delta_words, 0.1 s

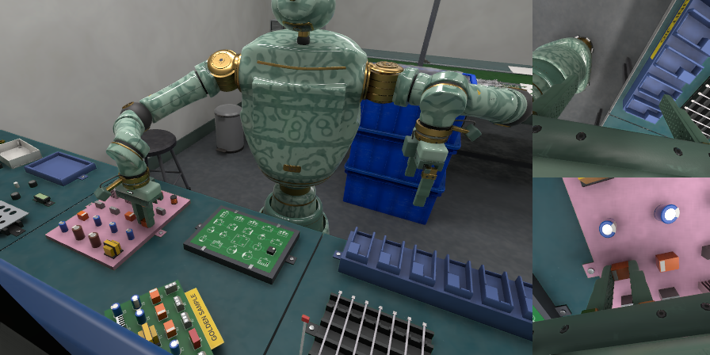R -310 557 650, 0 100 0, -90 0 43, 21. L 346 404 605, 0 100 1, -21 1 -98, 110. Base. Camera 574, 1 54 84, 100 -2 0

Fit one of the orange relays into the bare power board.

R up 3 away 1 close 6 L right 0 B500500500
